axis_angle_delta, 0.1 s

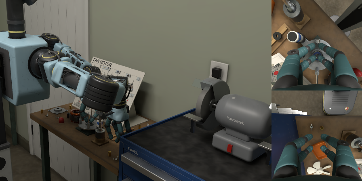R 293 -322 90, 0 1 -100, -1 100 1, 19, tips 19 -18 131, 19 18 131, -19 18 131, -19 -18 131. L 346 -58 60, -24 -25 -94, -71 70 -1, 7, tips 19 11 131, 19 -11 131, -19 -10 130, -19 10 129. Base. Camera -509 -1252 705, 66 68 -32, 73 -68 3

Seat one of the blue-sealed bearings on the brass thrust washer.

right position: 0.2 0.0 0.0; rotation: 0.06 0.98 0.17 0.1; gripper: 1.9; thumb: 0.0 0.0 0.0; index: 0.0 -0.1 0.0; middle: 0.0 0.0 0.0; ring: 0.0 0.0 0.0
left position: 0.1 0.0 1.0; rotation: -0.30 0.95 -0.05 0.7; gripper: 0.7; thumb: 0.0 0.0 -0.1; index: 0.0 -0.1 0.0; middle: 0.0 -0.5 0.3; ring: 0.0 0.3 0.3
base: 0.0 0.0 0.0
